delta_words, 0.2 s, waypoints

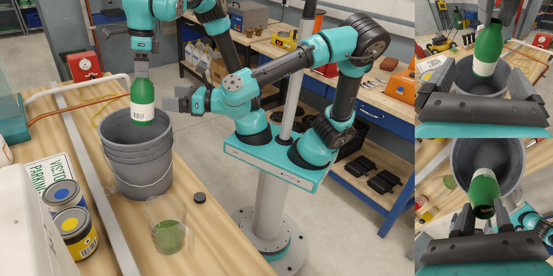R -195 347 795, -11 99 -12, -20 10 98, 37. L -103 413 752, -97 5 23, 23 16 96, 94. Camera 783, 0 60 80, 100 0 0

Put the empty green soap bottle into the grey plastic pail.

R left 5 down 88 tipaway 3 tipright 3 close 9 L right 50 up 18 near 22 tipaway 0
